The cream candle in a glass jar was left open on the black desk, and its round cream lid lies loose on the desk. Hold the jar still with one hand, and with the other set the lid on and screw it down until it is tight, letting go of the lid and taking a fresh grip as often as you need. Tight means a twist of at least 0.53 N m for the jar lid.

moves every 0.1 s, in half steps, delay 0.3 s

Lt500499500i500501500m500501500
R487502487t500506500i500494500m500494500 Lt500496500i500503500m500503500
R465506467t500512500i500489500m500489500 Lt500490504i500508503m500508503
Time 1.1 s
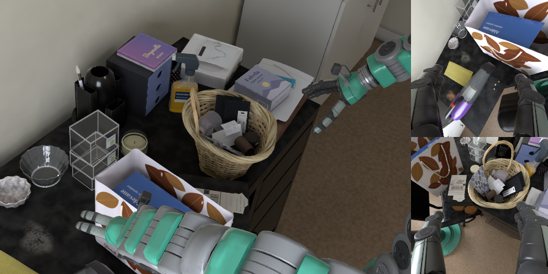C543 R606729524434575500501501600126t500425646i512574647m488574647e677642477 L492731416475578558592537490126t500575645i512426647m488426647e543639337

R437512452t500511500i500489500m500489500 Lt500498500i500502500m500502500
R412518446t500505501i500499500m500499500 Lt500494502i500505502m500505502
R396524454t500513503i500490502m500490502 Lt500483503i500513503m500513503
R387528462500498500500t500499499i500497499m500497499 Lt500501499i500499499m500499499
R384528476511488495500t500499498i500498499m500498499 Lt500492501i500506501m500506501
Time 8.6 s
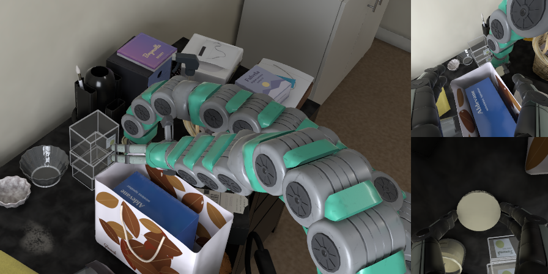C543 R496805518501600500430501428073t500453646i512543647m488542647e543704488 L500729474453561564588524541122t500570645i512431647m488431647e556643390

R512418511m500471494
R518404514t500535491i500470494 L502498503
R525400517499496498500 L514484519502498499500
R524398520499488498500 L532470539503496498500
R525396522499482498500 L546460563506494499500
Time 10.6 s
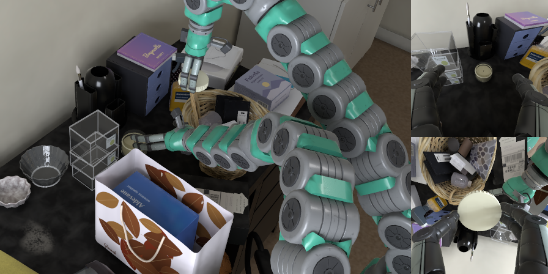C543 R528722538500600500474500404069t500456645i512543647m488542647e572657495 L506766528443551564576503565122t500570645i512431647m488431647e568681445

L466570552
L474554533
L482530516
L490514506
L493504500
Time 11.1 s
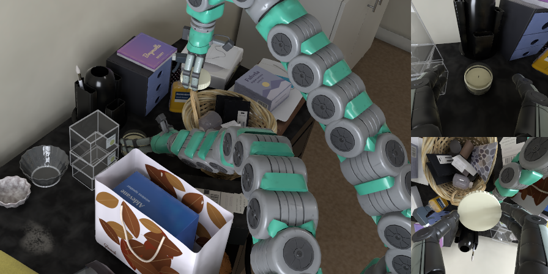C543 R528721538500600500474500404069t500456645i512543647m488542647e573657495 L498786545441549564574501567122t500570645i512431647m488431647e555704460

hold
L496500498502500499500
hold
hold
hold
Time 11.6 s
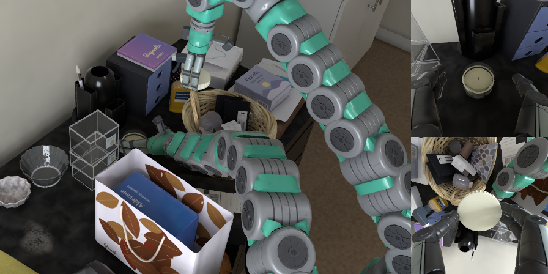C543 R528721538501600500474500404069t500456645i512543647m488542647e573658495 L496789547442549565575500567122t500570645i512431647m488431647e553709461

L496522505t500493500i500505500m500505500
L490542511t500487500i500511500m500511500
L489552512500498500500t500487500i500511500m500511500
L487550510i500511500m500511500
L490548511t500495500i500511500m500511500
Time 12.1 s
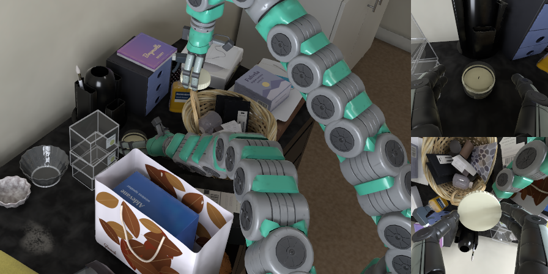C543 R528721538501600500474500404069t500456645i512543647m488542647e573658495 L495792547442549565574500567116t500566645i512434647m488434647e552710462

L489540509501498502500t500496500i500511500m500511500
L493522507t500496500i500511500m500511500
Lt500494500i500511500m500511500
Lt500492500i500512500m500512500
Lt500491500i500499500m500505500
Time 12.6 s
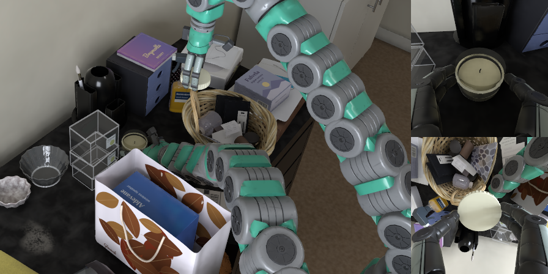C543 R528721538501600500474500404069t500456645i512543647m488542647e573658495 L492804550441549564573500568086t500554646i512451647m488451647e549722465

Lt500502500i500500499m500500499
Lt500489500i500510499m500509499
Lt500476498i500522497m500520497
Lt500465494i500528495m500528495
hold
Lt500463492i500530494m500529494
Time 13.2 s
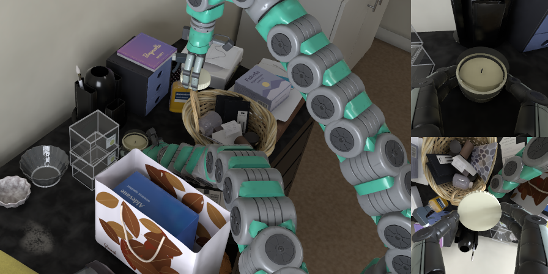C543 R528721538501600500474500404069t500456645i512543647m488542647e573658495 L492804550440548564573500568073t500549646i512458646m488459646e549724465

hold
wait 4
L507484481
R497502499 L517464463e512446481
R486516492 L525440446500502500500e517420471
R473532484500498500500 L531424436e519404462
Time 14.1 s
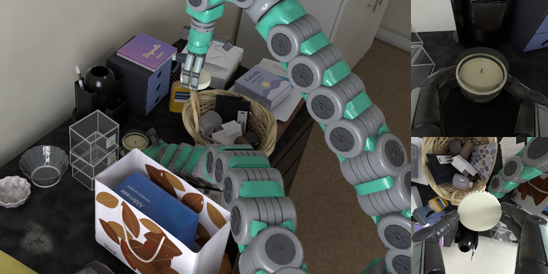C543 R528721538501600500474500404069t500456645i512543647m488542647e573658495 L492804550440548564573500568071t500547645i512459647m488459646e549724465

R459550476 L531416433e519398455
R452560473 L533412439
R448568469 L530404446500500500500
R445570468501500502500 L530406453
R448568469 L530418469
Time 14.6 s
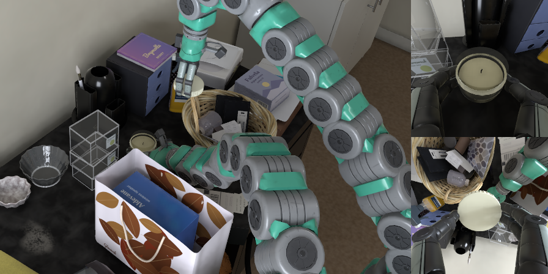C543 R524726536501600500475500403069t500456645i512543647m488542647e569660494 L498792537442548565575500566071t500547645i512459647m488459646e554704457

R457566473 L528434485
R472556485 L518462496
R489544493
R499526498 L501494502
R499510498
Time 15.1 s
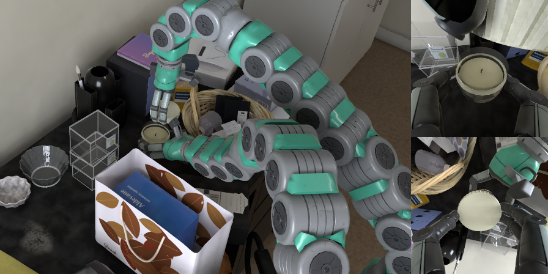C543 R509745528501600500475500403069t500456645i512543647m488542647e559670491 L507769525442548566575500566071t500547645i512459647m488459646e562684445

L502496499
hold
hold
hold
R495504503495500496500
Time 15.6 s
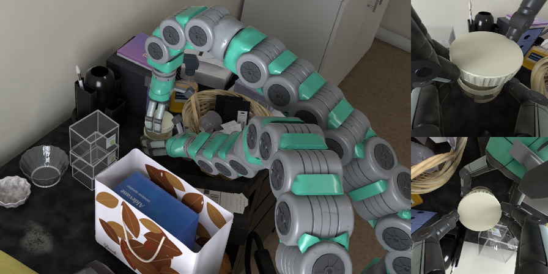C543 R508751527500600500475500403069t500456645i512543647m488542647e558672490 L508767525442548565575500567071t500547645i512459647m488459646e563682445

R492508503490500492500
R494512501
R497512499
R502506496
R504504495
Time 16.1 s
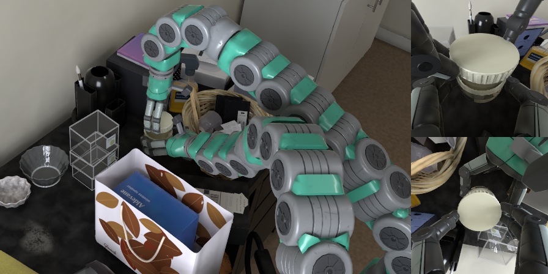C543 R507752527503600497475498403069t500456645i512543647m488542647e556676492 L508767525442548565575500567071t500547645i512459647m488459646e563682445

R503504498504500502500
R500504500505500504500
R500502500506500506500
hold
R502500499504500502500
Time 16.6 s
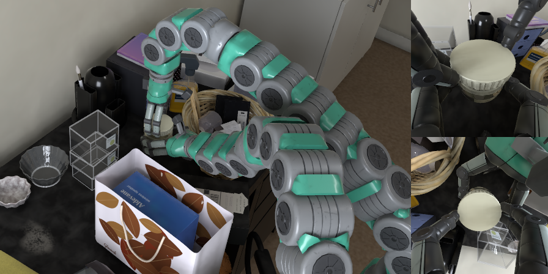C543 R507754526503600497475498403069t500456645i512543647m488542647e556676492 L508767525442548565575500567071t500547645i512459647m488459646e563682445

R500500500
hold
L500500500
hold
hold
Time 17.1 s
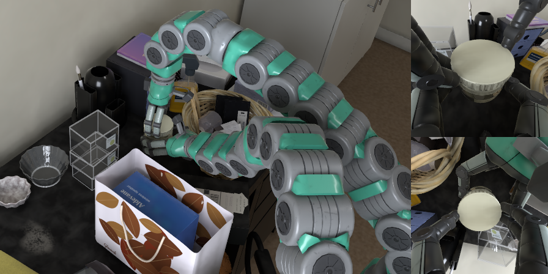C543 R507754526500600500475500403069t500456645i512543647m488542647e558673490 L508767525442548565575500567071t500547645i512459647m488459646e563682445

hold
R500504500
R500508500
R500508500
R500504500500504500500
R500502500500524500500
R500502500500550500500
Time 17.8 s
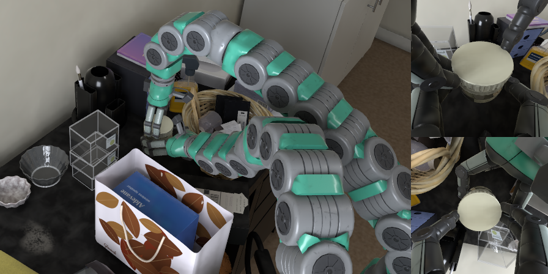C543 R507755526500600500475500403069t500456645i512543647m488542647e558673490 L508767525442548565575500567071t500547645i512459647m488459646e563682445

R501502502498576501500
R501500502498596501500
R499500503500610500500
R498500501500616500500
R501500502501620502500
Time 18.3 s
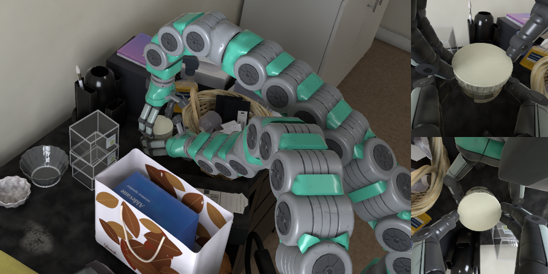C543 R507756527500600500437500422069t500456645i512543647m488542647e557673490 L508767525442548565575500566071t500547645i512459647m488459646e563682445

R501500502501618502500
R500500500500610500500
R501502502500604500500
R500502500501606502500
R501500502501612502500
